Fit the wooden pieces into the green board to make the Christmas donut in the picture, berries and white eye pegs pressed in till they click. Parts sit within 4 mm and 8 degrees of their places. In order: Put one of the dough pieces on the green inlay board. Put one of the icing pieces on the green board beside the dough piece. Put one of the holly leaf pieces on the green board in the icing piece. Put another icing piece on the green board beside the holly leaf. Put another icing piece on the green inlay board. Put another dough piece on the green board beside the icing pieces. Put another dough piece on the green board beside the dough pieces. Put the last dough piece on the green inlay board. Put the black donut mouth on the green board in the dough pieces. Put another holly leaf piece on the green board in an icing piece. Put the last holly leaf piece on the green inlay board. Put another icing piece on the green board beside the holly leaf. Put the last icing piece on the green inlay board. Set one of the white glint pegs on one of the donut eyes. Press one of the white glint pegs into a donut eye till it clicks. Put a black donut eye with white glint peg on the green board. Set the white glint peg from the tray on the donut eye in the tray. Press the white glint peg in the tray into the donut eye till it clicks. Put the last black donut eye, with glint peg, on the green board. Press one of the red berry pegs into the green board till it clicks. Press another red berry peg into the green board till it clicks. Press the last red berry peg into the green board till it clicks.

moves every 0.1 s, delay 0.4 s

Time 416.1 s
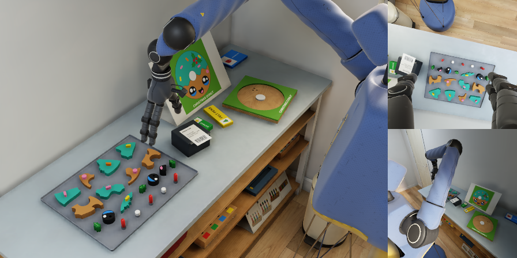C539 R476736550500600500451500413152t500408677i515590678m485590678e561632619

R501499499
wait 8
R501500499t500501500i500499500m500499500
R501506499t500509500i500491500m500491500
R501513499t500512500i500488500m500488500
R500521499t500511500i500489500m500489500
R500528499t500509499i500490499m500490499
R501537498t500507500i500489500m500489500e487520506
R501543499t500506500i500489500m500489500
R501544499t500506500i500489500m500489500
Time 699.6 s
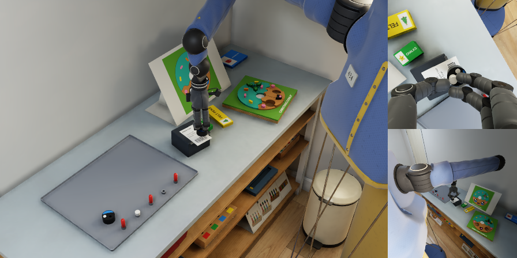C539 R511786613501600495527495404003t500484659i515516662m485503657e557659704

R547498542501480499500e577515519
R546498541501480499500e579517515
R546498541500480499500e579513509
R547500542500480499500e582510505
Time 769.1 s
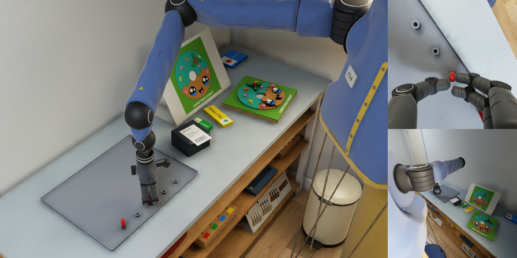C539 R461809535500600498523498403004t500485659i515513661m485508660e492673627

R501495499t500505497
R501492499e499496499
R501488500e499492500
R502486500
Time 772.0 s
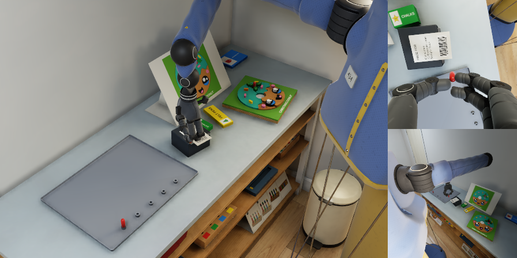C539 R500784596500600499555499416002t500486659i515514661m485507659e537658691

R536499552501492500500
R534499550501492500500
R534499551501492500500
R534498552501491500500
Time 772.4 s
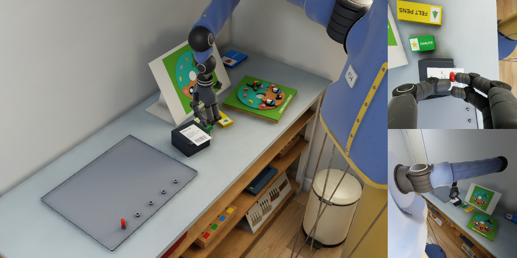C539 R515784619500600499565500424002t500486659i515514661m485507659e566661709

R534498552501491500500e582515513
R535499552501492500500t500504498i500493496
R536499553501492500500
R537499555501491500500
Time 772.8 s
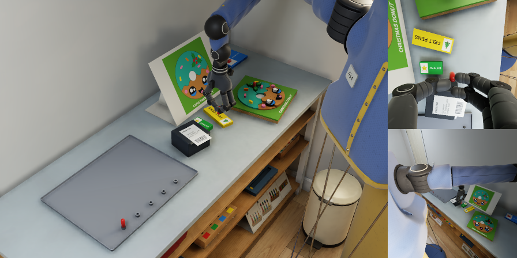C539 R529784641500600500573500432002t500486659i515514661m485507659e599665719

R536499555501491500500e575507494
R535499554501491501500e571507490
R535499554501491501500e565505487
R536501555501490500500e558502486
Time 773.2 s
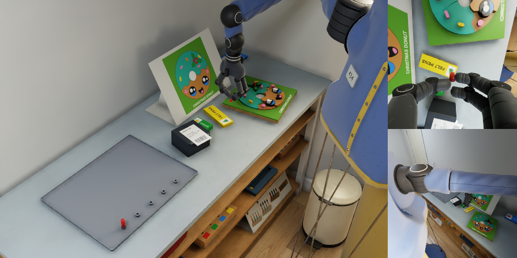C539 R544784664500600500582500442002t500486659i515513661m485507659e634670720

R536503554502490500500e552498486
R534508551502490500500e543498487
R530510546501491501500e534498488
R523514536501494500500e518489494
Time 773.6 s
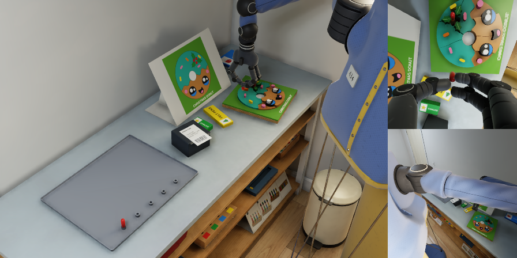C539 R559784687499600500589501454002t500486659i515513661m485507659e662672715

R517518527e507482499
R510518516e500489501
R504515507
R501509501
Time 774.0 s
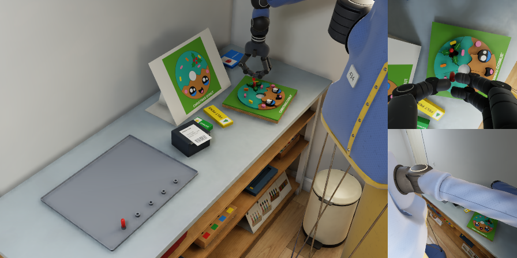C539 R573788707499600500594501466002t500486659i515513661m485507659e677669710

hold
hold
hold
hold
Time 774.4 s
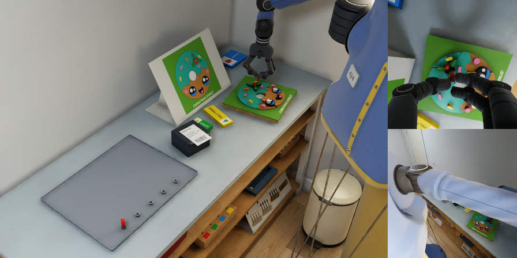C539 R577796714499600501594501467002t500486659i515513661m485507659e677667711

R499499499
R497499499
hold
hold
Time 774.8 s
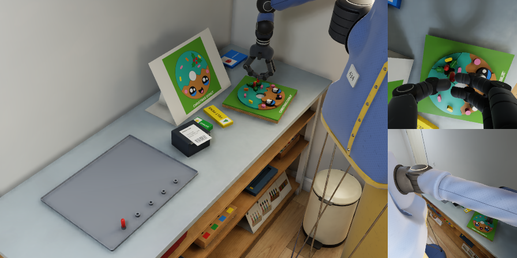C539 R577796714499600501594501467002t500486659i515513661m485507659e677667711

hold
hold
hold
hold
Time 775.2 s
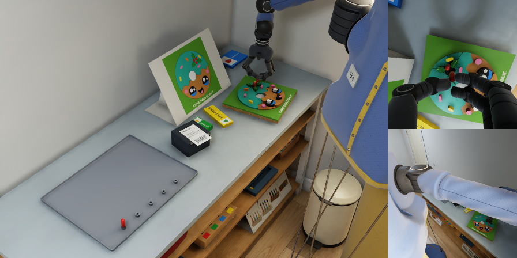C539 R576796714499600501594501467002t500486659i515513661m485507659e676667711

R499503499501500500500
R499508499
R499510499501500500500
R500510499
R500508499e495507501
R500506499
R499503499
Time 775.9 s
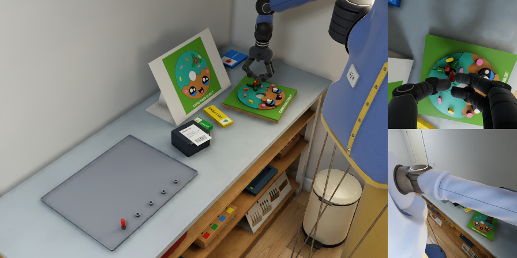C539 R576799714499600502594502467002t500486659i515513661m485507659e675667711

R500503498
hold
R500500499
hold
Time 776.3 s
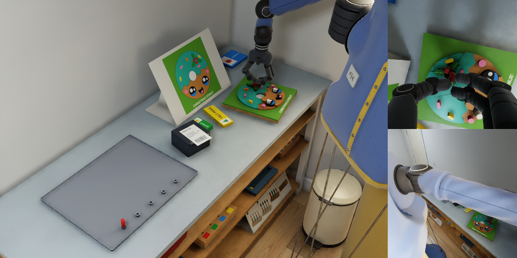C539 R576803714499600502594502467002t500486659i515513661m485507659e674669712

hold
R499502499
R499505498
R499505498
R500503498
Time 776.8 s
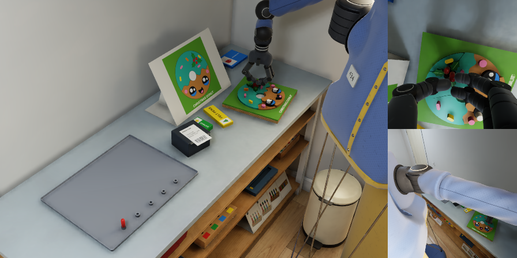C539 R576803714499600502594502467002t500486659i515513661m485507659e674669712

R501502498
R501502498
R500502499
R500502499e496504501
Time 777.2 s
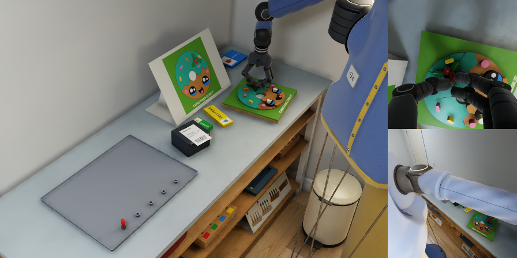C539 R576806714499600502594502467002t500486659i515513661m485507659e673669712

Re498506500
hold
R500500499
hold
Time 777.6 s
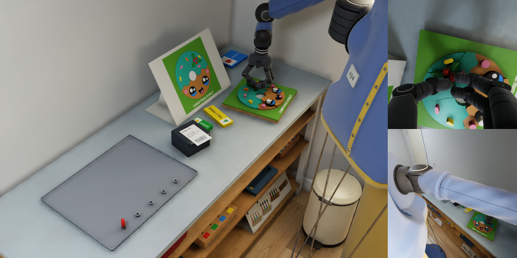C539 R576807714499600502594502467002t500486659i515513661m485507659e673670712

Rt500506497i500492495m500498499
R499500500t500510494i500488493m500495497
Rt500514491i500484491m500492495
hold
R499500499t500515491
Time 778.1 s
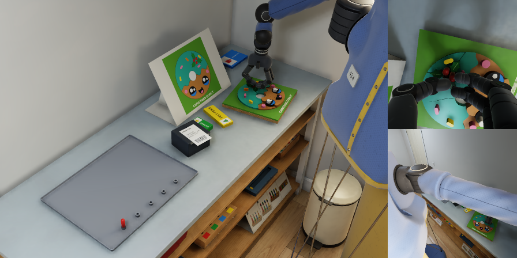C539 R576807714499600502594502467002t500486659i515513661m485507658e673670712

R499502499
R500503499m500498500
R500503499
hold
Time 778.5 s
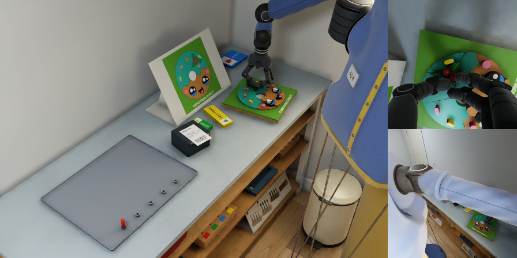C539 R576807714499600502594502467000t500486659i515514661m485501655e673670712

hold
R500504499
R500505499
R500505500
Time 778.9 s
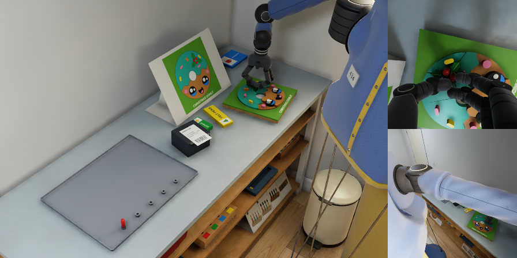C539 R576808714499600503594502467000t500487659i515515661m485501655e672670712

hold
hold
R499499499
R499497499
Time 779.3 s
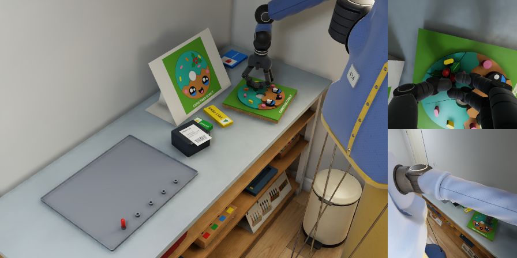C539 R576809714499600503594502467000t500487659i515515661m485501655e672671712

Ri500481490m500497499
R500497499
hold
Rt500515491i500480489m500496498
Rt500512493i500485492m500497498
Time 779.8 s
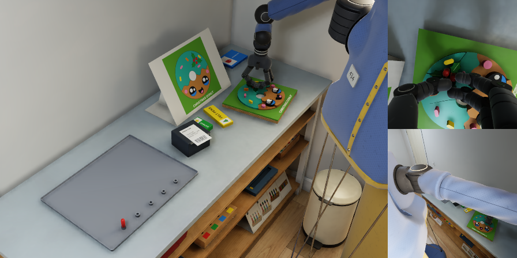C539 R576808714499600502594502467000t500488659i515515661m485501656e672670712

Rt500504498i500495498m500499500
Rt500499500i500501500m500501500
Rt500497500i500502500m500502500
Rt500496499i500504499m500504499
Rt500495500i500505500m500505500
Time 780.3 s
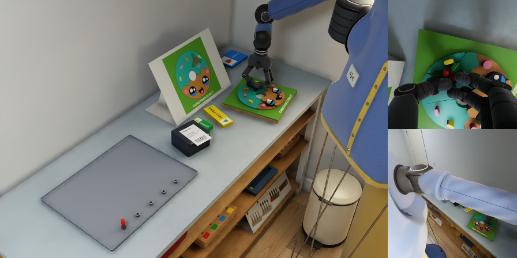C539 R576808714499600502594502467000t500488660i515515662m485500656e672670712

Rt500495499i500504499m500512502
Rt500497499i500500499m500512503
Rm500510503
hold
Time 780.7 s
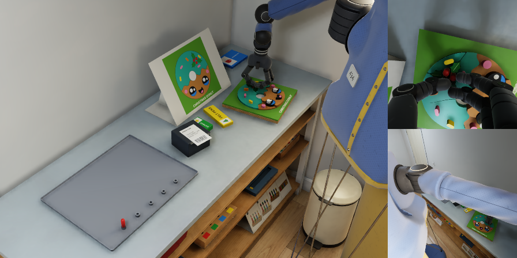C539 R576808714499600502594502467004t500484660i515518661m485504656e672670712

R499498499m500503502
R499494499
R499488498e500499500
R498480495e501499499
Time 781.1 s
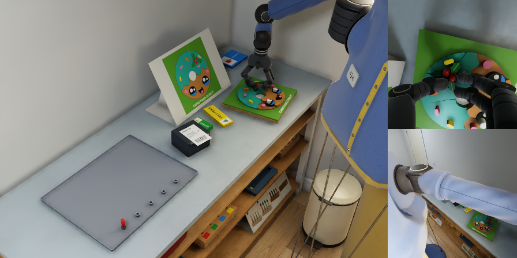C539 R576808714499600502594502467013t500481659i515518661m485515659e672670712

R495476490e497495501
R487474479e488494504
R479477467500502499500e480498508
R470480455500506499500e467502511
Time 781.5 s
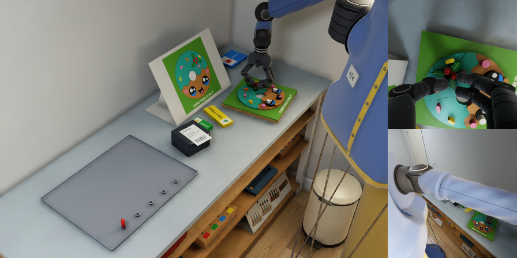C539 R575804713499600502594502467014t500481659i515518661m485517660e673669712

R464486447500510499500e454507513
R462492443499511499500e445505514
R462496441499511499500e438502514
R462497441499510499500e431503511
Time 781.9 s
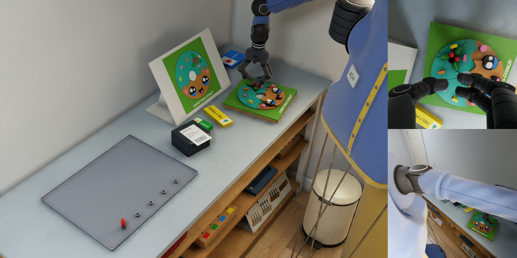C539 R567794701499600503593502463014t500481659i515518661m485517660e667668714

R462498441499509500500e429500508
R463499441499508500500e425498504
R464498442499508500500e422493500
R464498444499508500500e421492495
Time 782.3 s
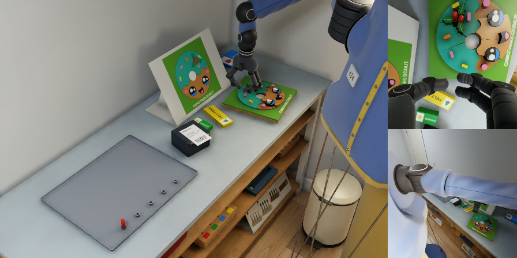C539 R551792677500600502586501449014t500481659i515518661m485517660e642669720

R466499446499509500500e422491490
R467499448499508500500e426492486
R467498447499508500500e426492481
R468498447499508500500e428492477
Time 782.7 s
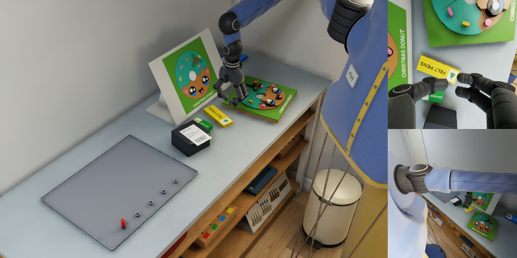C539 R535792653500600502579501439014t500481659i515518661m485517660e607667720

R467498446499508500500e429492472
R465498444499508500500e429492467
R464498443499509500500e431493464
R464498442499509500500e435495460
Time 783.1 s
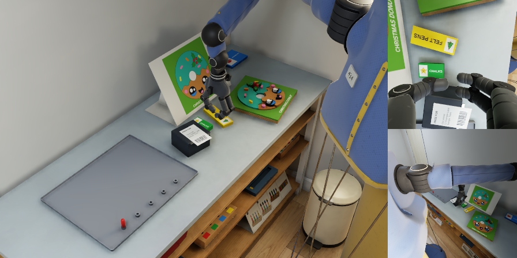C539 R521792632501600502571501430014t500481659i515518661m485517660e574663712

R464498441499509500500e439496456
R465498442499508501500e444498455
R464498442499508501500e449500454
R465498443499509500500e454501453
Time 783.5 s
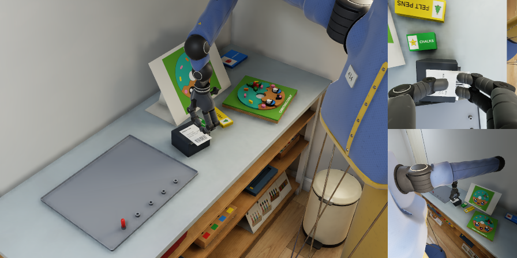C539 R505792608502600501562500421014t500481659i515518661m485517660e543659695

R464498442499509501500e456500450
R465499443499509501500
R464498442499509501500
R464499442499508500500
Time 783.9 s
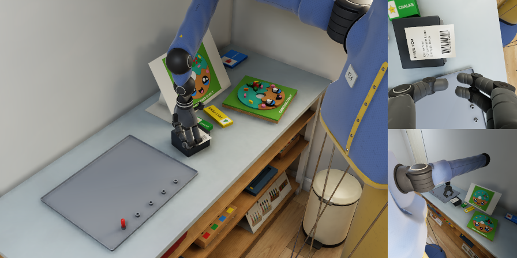C539 R489792584502600500551499414014t500481659i515518661m485517660e519658674

R464498442499508501500
R464498442500509501500e471504444
R464498443500509501500e474502443
R464499442499509501500e476507443
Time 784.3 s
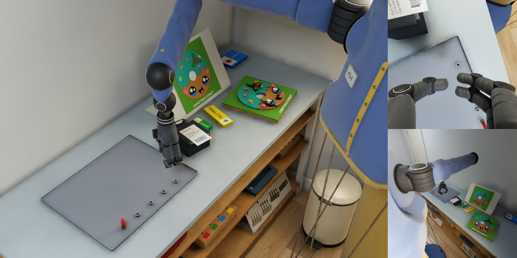C539 R473792560502600499540499408014t500481659i515518661m485517660e503660652

R464501442499510501500e481509444
R465504445499511502500
R468506448500510502500
R474512457500507501500
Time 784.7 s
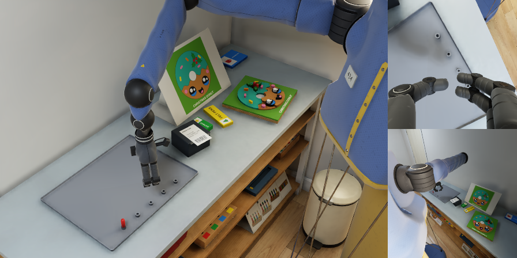C539 R457792536502600499527498404014t500481659i515518661m485517660e491661628

R480515466
R486517478499501502500
R493515488
R498510497
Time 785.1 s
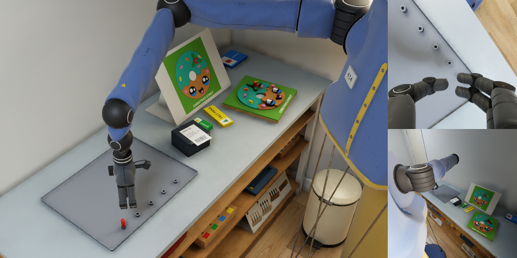C539 R443796514502600499514498401014t500481659i515518661m485517660e485666605

R501504499
R502501500500500500500
hold
hold
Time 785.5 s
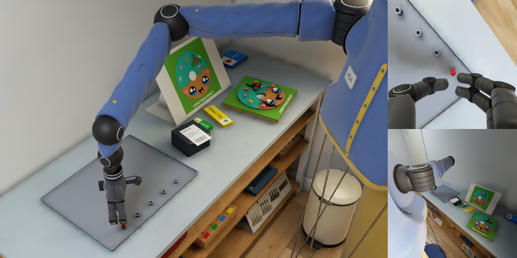C539 R439802508501600498513498401014t500481659i515518661m485517660e485671597

R501498499
hold
hold
hold
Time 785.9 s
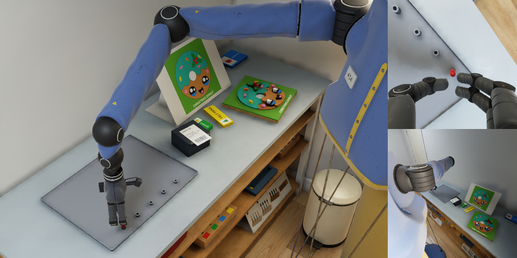C539 R439803508501600498513498401014t500481659i515518661m485517660e485671597

hold
hold
R503499500
R504498500
hold
R502498499
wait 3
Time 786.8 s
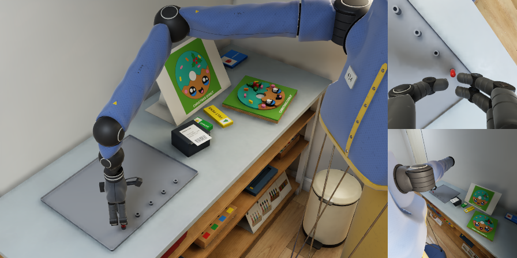C539 R440802508501600498513498401014t500481659i515518661m485517660e485671597

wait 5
R501504499
R500509499e500506494
R500511499e500506493
R500508499
R501508499
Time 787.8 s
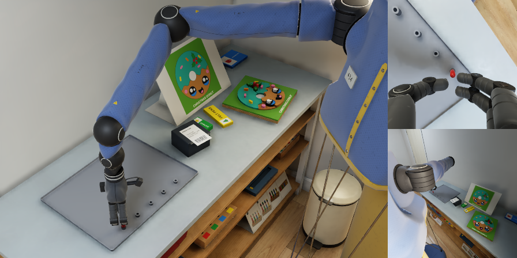C539 R440803508501600498513498401014t500481659i515518661m485517660e485672597

R501507500
hold
R502500500
Rt500505500i500495499m500496500
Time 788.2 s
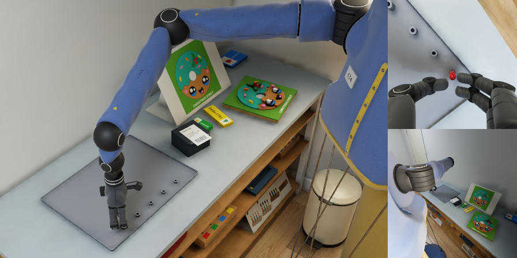C539 R439808508501600498513498401014t500481659i515518661m485517660e485674595

Ri500494499m500495500
Rt500505500m500495500
Rt500504500i500495500m500495500
Rt500499500i500500501m500495500
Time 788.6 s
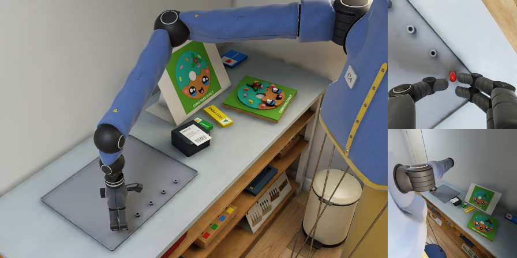C539 R439809508501600498513498401013t500482659i515517661m485516660e485675595

Rt500499500i500499500m500499500
Rt500501498i500498498m500500499
Rt500505497i500495497m500498498
R501498499m500497498
